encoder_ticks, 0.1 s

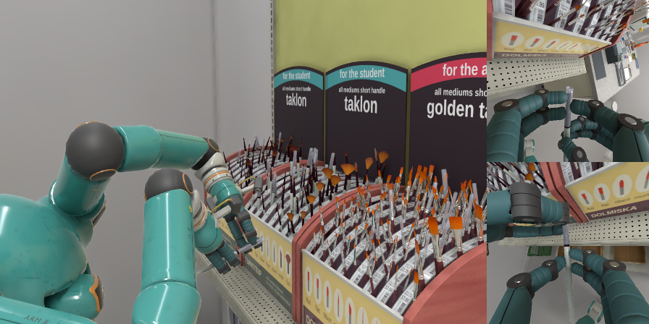R joints 91 34 -39 122 73 -80 162, 392 115 196, 24 70 -68, 54 -68 -50, 3, tips 0 -10 145, 12 9 146, -12 10 146. L joints 161 -19 129 135 -75 -101 35, 444 142 208, 52 -51 -68, 8 -76 64, 3, tips 0 11 129, 12 -9 130, -12 -9 130. Torso joints 449. Camera 564 -833 520, -14 98 -15, 99 14 -2
3084,2435,1604,3431,2874,1139,3896,3,0,-10,145,12,9,146,-12,10,146,3881,1827,3519,3579,1195,902,2442,3,0,11,129,12,-9,130,-12,-9,130,449

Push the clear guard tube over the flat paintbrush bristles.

3084,2435,1605,3428,2872,1140,3895,0,0,4,137,12,-3,140,-12,-4,140,3883,1824,3519,3585,1192,900,2439,0,0,2,123,12,-1,126,-12,-1,126,449
